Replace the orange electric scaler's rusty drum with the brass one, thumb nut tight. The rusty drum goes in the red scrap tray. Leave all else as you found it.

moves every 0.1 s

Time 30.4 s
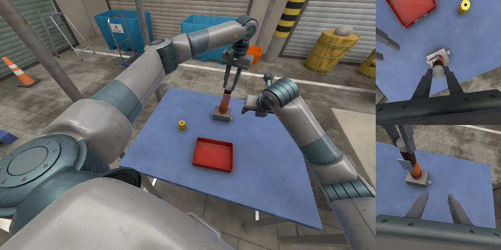C550 R577613366513583554597500476057e613599272 L556603402500600500412500548036e478548370

L499498499500432500500
L499498499500432499500
L499498499500433499500
L499498499500433499500
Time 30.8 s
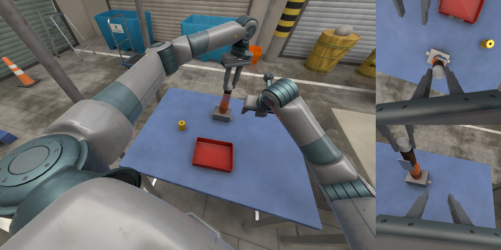C550 R577613366513583554597500476057e613599271 L556603402499600500405500469036e479550370

L499498499500432499500
L500498499500432499500
L500498499500432499500
L499498499500433499500
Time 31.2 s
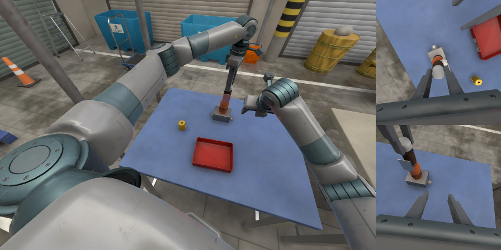C550 R577613366513583554597500476057e613599271 L556603402500600500459500409036e479551369

L499498499501436500500
L499498499501455500500
hold
hold
